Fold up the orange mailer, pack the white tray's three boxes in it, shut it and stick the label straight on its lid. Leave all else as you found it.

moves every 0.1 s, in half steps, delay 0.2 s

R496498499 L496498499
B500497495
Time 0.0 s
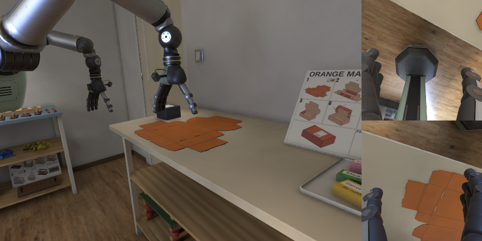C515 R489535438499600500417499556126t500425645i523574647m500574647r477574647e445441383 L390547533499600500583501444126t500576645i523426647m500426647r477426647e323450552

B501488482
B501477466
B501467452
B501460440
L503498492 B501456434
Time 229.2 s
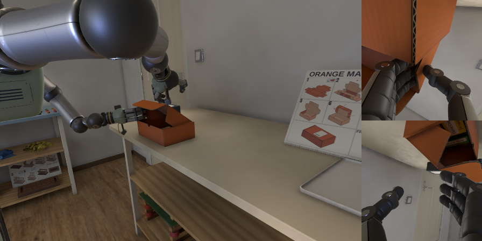C515 R485524464512555583402521500059t500461645i523537647m500537646r477537647e478483329 L448552517599490514486499599000t500510644i523494646m500492647r477490646e324523545

R466490544466484497500
R464494544468484498500
R462498541468484500500
R460500541466484499500
R460500541466484497500e494444622
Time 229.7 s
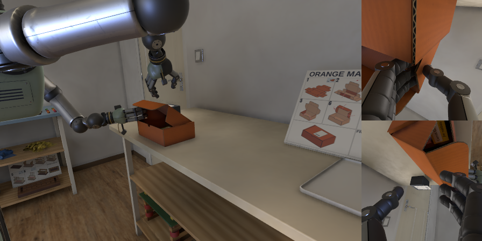C515 R477521476501578563404519478059t500461645i523537647m500537646r477537647e489471358 L448552517599490514486499599000t500510644i523494646m500492647r477490646e324523545

R458502541468482498500e481434614
R458504541468482498500e467426613
R463510537466484497500e454426613
R469518534466484497500e445432610
R478530527468484498500e444452601
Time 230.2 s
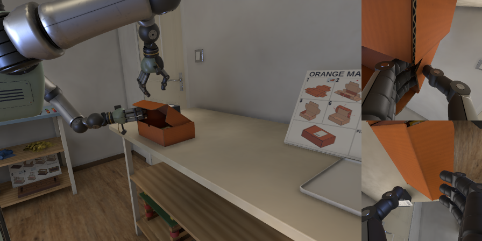C515 R466522487495593535410510458059t500461645i523537647m500537646r477537647e486455390 L448552517599490514486499599000t500510644i523494646m500492647r477490646e324524545

R483538520470484498500e442472599
R486546514470484498500e436484598
R490544513470484498500e433492594
R495528507482490500500e455498561
R498508500e485500520
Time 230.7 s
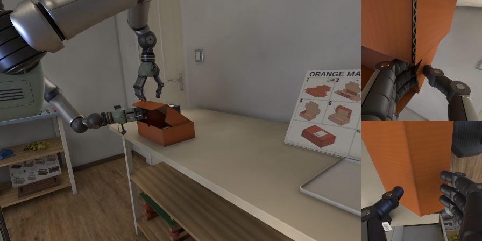C515 R461533494493600501418495443059t500461645i523537647m500537646r477537647e467442423 L447552517599490514486499599000t500510644i523494646m500492647r477490646e324523545

Re500502502
hold
hold
hold
hold
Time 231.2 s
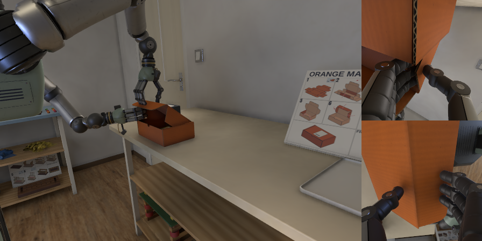C515 R460535494493600495420492441059t500461645i523537647m500537646r477537647e465442425 L447552517599490514486499599000t500510645i523494646m500492647r477490646e324523545

L501500496
hold
hold
R497502496503502496500 Lt500497499i500505498m500503499r500501499
R495504493505504493500 L499498496t500499500i500502500m500501500r500501500
R493506491505504493500 L497498496t500501500i500499500m500499500r500499500
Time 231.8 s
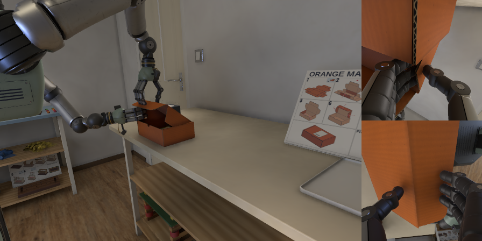C515 R460535494494600496419492441059t500461645i523537647m500537646r477537647e465442425 L447552517599490514486499599000t500510644i523494646m500492647r477490646e324524545

R493506491505504493500 L497498496
R495504495505504495500 L496498497t500501500m500499500r500499500
R498500498502502498500 L496498497t500501500i500499500m500499500r500499500
L496498497t500504500i500497500m500497500r500497500
L490500497t500508500i500491500m500492500r500493500
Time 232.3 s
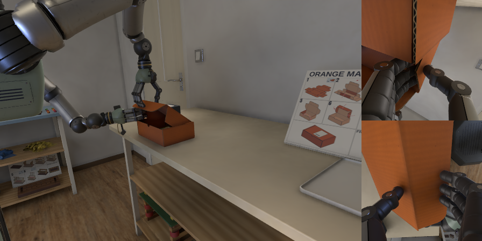C515 R459536493500600500417500444059t500461645i523537647m500537646r477537647e467442422 L447552517599490513486499599003t500511645i523492647m500491647r477489647e324523545

L464500497498500502500t500511500i500488500m500490500r500490500e479484505
L441500500495502505500t500511500i500488500m500489500r500489500
L451494516488504515500m500492499r500493500
L476488529479504523500r500497500
L501486534476504527500i500498500m500498500
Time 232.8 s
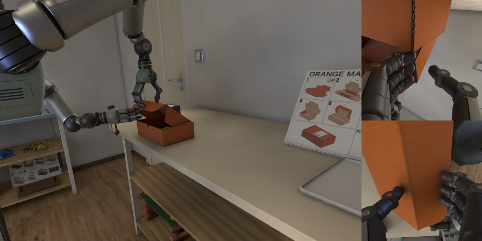C515 R459536493500600500417499444058t500461645i523537647m500537646r477537647e467442422 L438553518599495513487502599024t500522645i523480647m500480647r477479647e318520546

L516492530478506529500
L529496522478506529500
Rt500501500 L540502516476506529500
L545506512476506527500
L541512512478504525500
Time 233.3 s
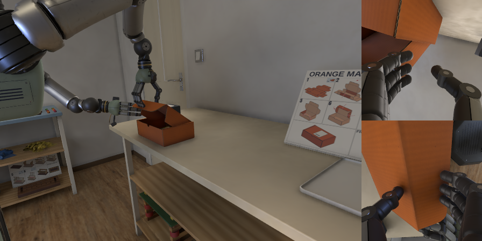C515 R459536493500600500417499444059t500461645i523537647m500537646r477537647e467442422 L441551526597522507489520597031t500525645i523477647m500477647r477477647e309503550

L524514505488502516500
R499500496502500498500 L508514499i500499500
R500506498508500489500 L501516496
R504514501513500480500 L499516494
R508518503515500476500 L499512494500500502500i500498501
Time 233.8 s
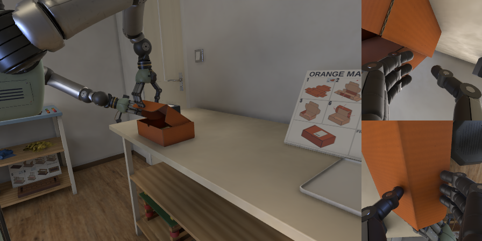C515 R459537493501600501417501444058t500461645i523537647m500537646r477537647e467442422 L448556528593537501487531594030t500525645i523478646m500477647r477477647e314500553

R511522506515500480500 L499512494
R517522508510500489500r500499500
R522522513502500498500
R528522516497500504500
R528522516495500507500r500498500
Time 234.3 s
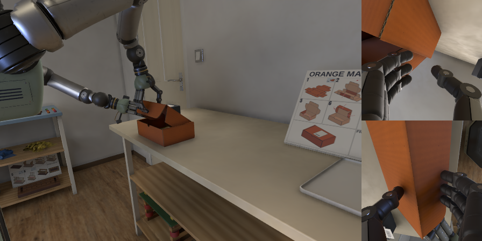C515 R462542495516598511419520445059t500461645i523538647m500538646r477538647e468443421 L448556528593536501487532594030t500525645i523477646m500477647r477477647e315500553

R519514509i500498500m500498500
Rr500497500
Li500498501
hold
R502502498502500498500i500498500m500497501r500497500 Lt500502500i500496501m500498500r500498500
R499512496507500491500
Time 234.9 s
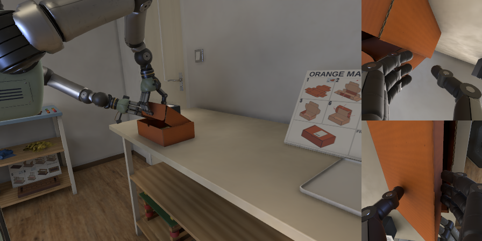C515 R466545498513599509418515445059t500461645i523538647m500538646r477538647e468447424 L448556529593536501487532594030t500525645i523477647m500477647r477477647e315500553

R493520491513500482500r500497500 Li500495501
R489524488515500478500i500498500r500497500
R489526490515500478500i500498500m500498500
R491528491515500478500 Li500495501
R491524491513500482500m500498499
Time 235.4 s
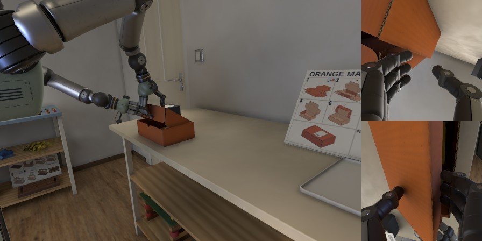C515 R465549497525595518421531447059t500461645i523537647m500537647r477537647e469447424 L448556529593536501487532594034t500526645i523476647m500475647r477475647e315500553

R491508491500500500500
R489494488487500518500 Li500495501
R488486486482500526500e503494490
R484482486480498528500t500506500i500498500m500498500
R482482485480498530500t500509500
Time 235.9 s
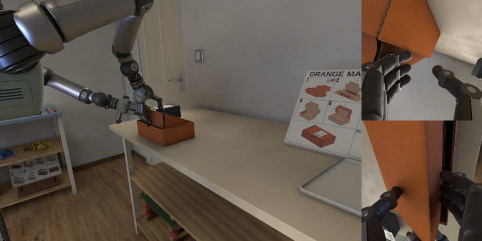C515 R462552495526595518422532447063t500456645i523537647m500537647r477537647e469447423 L448556529593536501487532594034t500527645i523475647m500475647r477475647e315500553

R484486488480500530500i500497500m500498500r500498500 Li500497500
R487500490482500526500 L499502494i500499500
R489512492485498524500t500507499 L499494494e506492503
R489522492487498518500t500504500i500503500m500503500r500503500 L501488494i500502500
R489524492492498513500t500504500m500503500r500503500 L498482498500500500500i500502500
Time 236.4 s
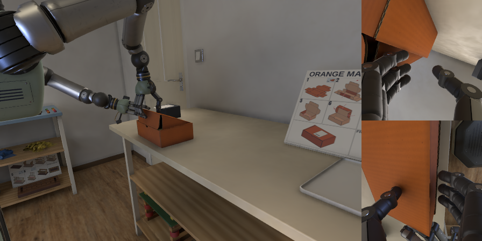C515 R459549493502600501417502444059t500458645i523534647m500534647r477534647e470449424 L448556528593537500487531594034t500527645i523471647m500475647r477475647e315499553

R493518493t500503500 L485480506488494498500
R497508494498500502500t500504500m500501500 L474484517474488499500
L471488522470488498500i500501500
L476490527472488498500
L486494532470488498500
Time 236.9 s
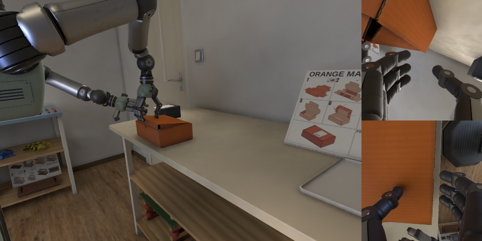C515 R457552492495600497418494443060t500460645i523537647m500537647r477537647e470452425 L445553530593537501483540590034t500527645i523474647m500475647r477475647e311497552

Rt500504499 L493496537468486500500
L498498542466486499500
L502498545466486497500
Rt500503500 L502500543466486499500
L504500543468486500500
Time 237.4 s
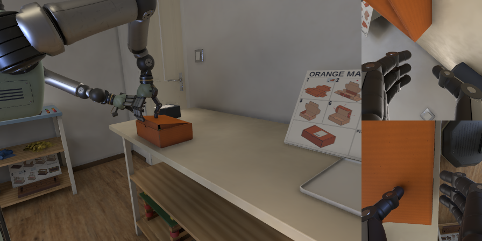C515 R457552492495600496418494443057t500462645i523537647m500537647r477537647e470452425 L442552542593536501473568568034t500527645i523475647m500475647r477475647e305494551

L504498543470486498500
Rt500502500 L505500541468486498500
L505500541468486500500
L506500543468486500500
L506498543468486498500
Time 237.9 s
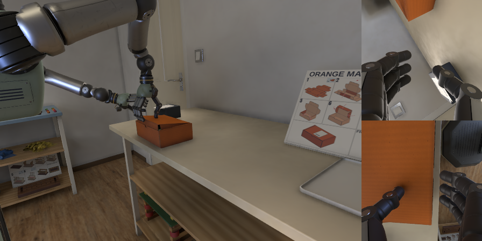C515 R457552492495600496418494443057t500462645i523537647m500537647r477537647e470452425 L443552554593536503466585540034t500527645i523475647m500475647r477475647e306494551

L504498543468486498500
L503500541470488500500
Rt500501501 L505500541470488500500
L505498541468486498500e519496507
L504498543468486500500e519496507
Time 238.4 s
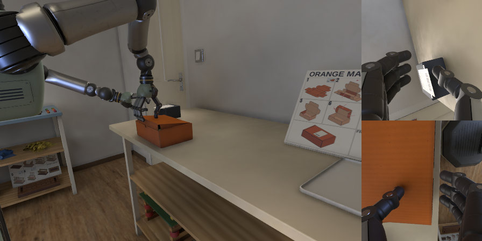C515 R457552492495600496418494443057t500462645i523537647m500537647r477537647e470452425 L444553566593536504464592511034t500527645i523475647m500475647r477475647e308495552

L504496543470486500500e518504504
R498502498t500501500 L503500539470486498500
L503500523482492498500
hold
L500496498
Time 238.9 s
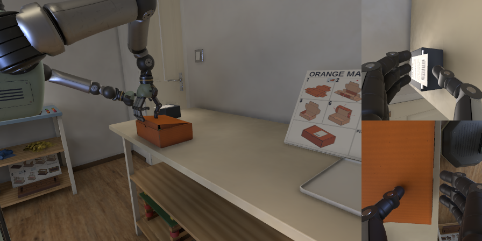C515 R457552492495600496418494443057t500462645i523537647m500537647r477537647e470452425 L446553578593536505466591476034t500527645i523475647m500475647r477475647e312495553

Rt500500499
hold
hold
R493508491503502496500 L511514506508500489500t500497500i500503500m500503500r500503500
R485516488507506491500 L522532513515500478500t500493498i500504499m500504499r500503499
R484520486508508489500 L528538514518500474500t500499500i500502500m500502500r500501500
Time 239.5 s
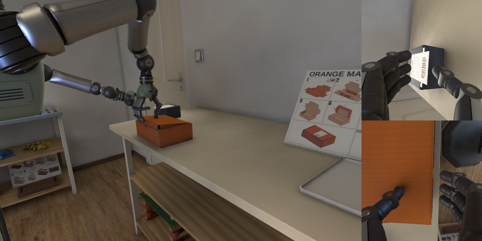C515 R457553492495600496418494444058t500462644i523537647m500537647r477537647e470452426 L446553579594535505467591477034t500527645i523475647m500475647r477475647e312495553

R484518488507508491500t500501501 L528532516520500474500t500496499i500503499m500503499r500502499
R489516490 L530522518517500478500t500489497i500507499m500506499r500506499
R495514493500502498500 L530512518513500482500t500499500i500501500m500501500r500501500
R499510496 L519504511508498489500t500503501m500499501
Rt500503500 Lt500506502i500497501m500497501
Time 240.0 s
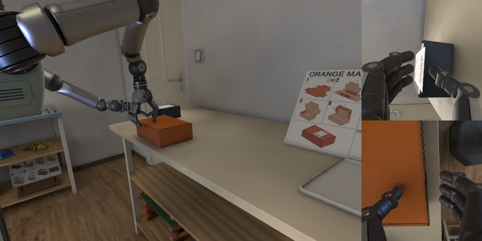C515 R454557490503600502415504448060t500460645i523537647m500537647r477537647e472453424 L454561585599513508488599492021t500519643i523481646m500481646r477480646e323509552

hold
hold
Rt500503500 L500500498i500499500
hold
Lt500483499i500508500m500511499r500509501
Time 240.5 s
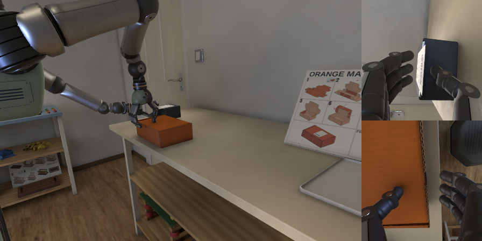C515 R454558490504600502414504448059t500460645i523537647m500537647r477537647e471454424 L456562586599509509491599494027t500523645i523479647m500478647r477479646e326512551

Li500509500
Rt500503500 Lm500511499
Lm500511498
Rt500504499 Lt500496499
hold
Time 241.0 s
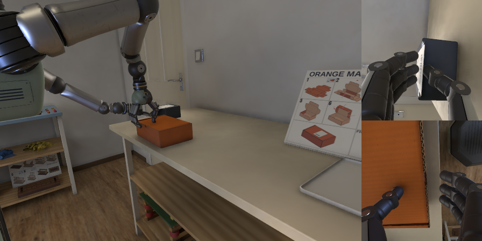C515 R454558490504600502414504448059t500461645i523537647m500537647r477537647e471454424 L456562586599509509491599494000t500508644i523487647m500490646r477487647e327512551

Lt500498499m500508498
Lt500496498m500510496
Rt500502500 Lt500495497m500513494
Lt500493496m500513493
Lt500492495m500514493
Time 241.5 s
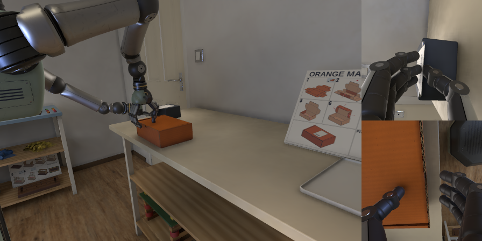C515 R454558490504600502414504448057t500463644i523537647m500537647r477537647e471454424 L456562586599509509491599494000t500508644i523487647m500494646r477487647e327512551

Lt500491495m500514493
Rt500501501
R501490496t500504500i500496500m500497500r500496500 L497480496
R501468494t500507500i500493500m500493500r500493500 L493448493
R509454493502502500500t500510500i500490500m500490500r500490500 L488428482
R522458489502506498500t500511500i500489500m500488500r500489500 L486428470502502498500t500498500m500502499
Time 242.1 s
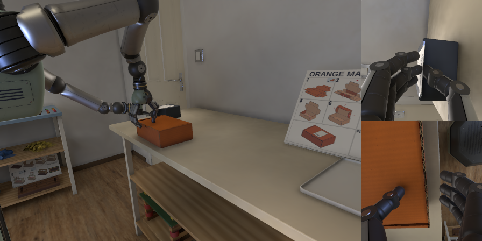C515 R454557490503600502414504448056t500463645i523536647m500536647r477536647e471454424 L456561586599509509491599494000t500508643i523487647m500494645r477487647e326512551

R538470485500510498500t500512500i500488500m500488500r500488500 L487446450t500497500m500503498
R554482485501514496500t500512500i500488500m500488500r500488500 L488468428500502500500t500496500m500504497e472480500
R563488482503516496500t500507498i500496499m500497499r500496499 L488486408t500494499m500506496e476484499
R561490480503514494500t500501500i500499500m500499500r500499500 L486492395500502500500t500494499m500508495
R557490479501514494500t500501500i500498500m500498500r500498500 L484494391500504500500t500494498m500511494
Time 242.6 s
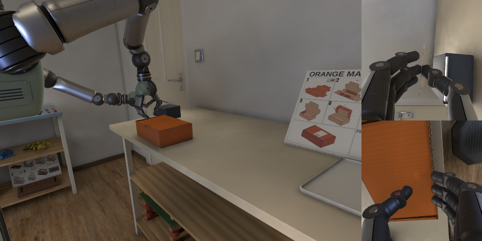C515 R462548487505600502411506455027t500477645i523521647m500521647r477521647e473449418 L453546575599509508491599494000t500507644i523487647m500493645r477487647e316503552

R555490481501516494500t500503500i500497500m500498500r500497500e504494484 L482494391
R557490481503516496500t500515494i500492497m500492497r500492497e506494483 L482494391
R559492482503514496500t500501501i500498500m500498500r500498500 L485494389500502500500
R559492482503514494500t500504499i500497500m500497500r500497500 L488494391500504500500
R559492482501516494500t500509497i500494499m500494499r500494499 L488496391
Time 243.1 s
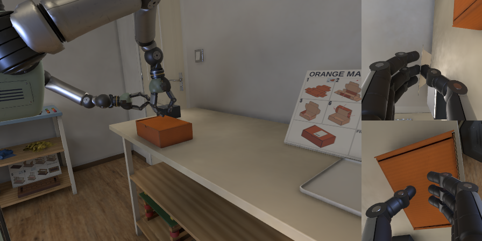C515 R480546482510599503405510469012t500486642i523515645m500516645r477515645e477447411 L448544543599509507491599494000t500506644i523487647m500492645r477487647e310503551

R557490481501516494500t500498501i500501500m500501500r500501500 L498498395500504498500
R555490481503514496500t500495502i500502501m500502501r500502501 L518500399e549542498
R543492484503510496500 L539502404500502500500
R521498491500506498500 L555504407500502500500
Ri500501500 L559506409500502500500
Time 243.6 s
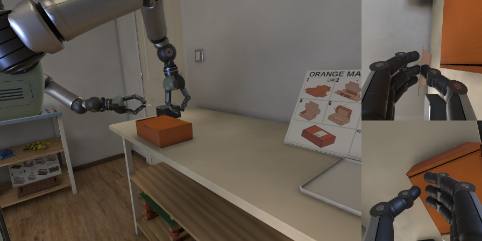C515 R494544479514599503403515482009t500487643i523514646m500514646r477514646e478447407 L448544518600509504491599494000t500506644i523487647m500492645r477487647e315511550

L559504409500502500500e590560474
L546502430e574542478
L521500464
hold
hold
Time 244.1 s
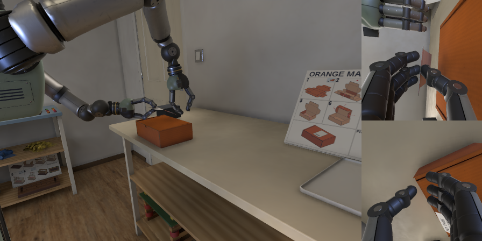C515 R497544478515599502402515484016t500483645i523516646m500516647r477515647e479448407 L464546494600509502491599494000t500506644i523487647m500492645r477487647e338527544

hold
hold
hold
R501498496
hold
hold
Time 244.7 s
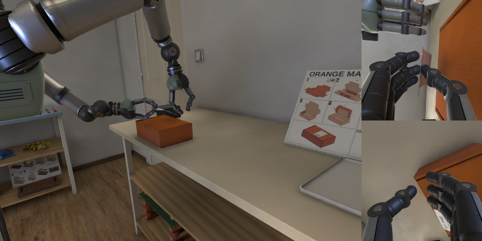C515 R497544478515599502402515484016t500483645i523516646m500516647r477515647e479448407 L464546493600509502491599494000t500506644i523487647m500492645r477487647e338527544

hold
R481504538500498500500 L495510493497500506500
R464512576 L491520491492498513500
R453518591500498500500 L491522493487498518500
R452520584 L491518495485498524500
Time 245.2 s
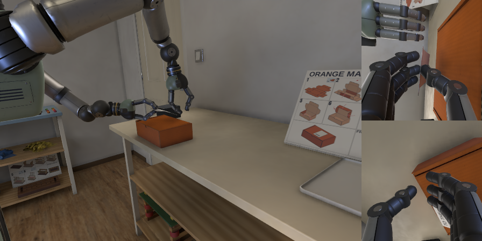C515 R495545483515599503403515484016t500483645i523516646m500516647r477515647e478448410 L463547493599512502488599493000t500506644i523487647m500492645r477487647e338527544

R449534564502498498500e462528570 L493514493484500526500
R450548542 L495510491485500524500
R467538520 L497504496492500515500
R487522504
R500512498500500500500
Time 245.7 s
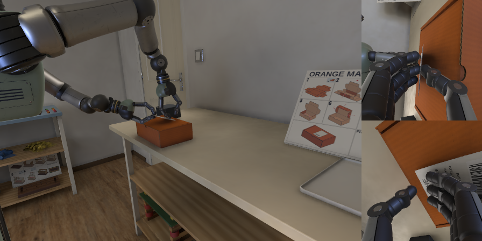C515 R482555502516599503403516482016t500483645i523516646m500516647r477515647e468457430 L461552492594533501468592479000t500506644i523487647m500492645r477487647e338521547

R501512496
Rr500501500
R501508496
Ri500501501
Ri500502501m500502501r500503501
